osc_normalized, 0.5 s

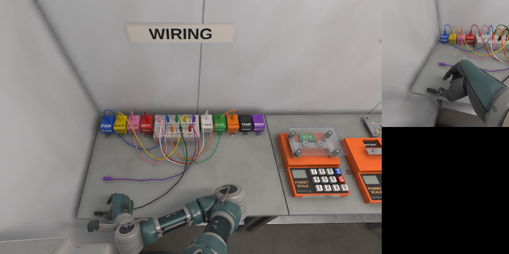R 309 112 75, 6 63 -77, 100 -10 0, 12, tips 15 28 124, 15 67 126, 6 43 74, -10 40 66, -21 39 60. Base. Camera 114 -176 910, 54 -2 -84, -2 -100 1

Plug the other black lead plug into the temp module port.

[-0.078, 0.118, -0.114, 0.000, 0.000, 0.000, 0.74, 0.000, 0.000, 0.000, 0.000, 0.000, 0.000, 0.000, 0.000, 0.000, 0.000, 0.000, 0.000, 0.000, 0.000, 0.000, 0.000, 0.000, 0.000]
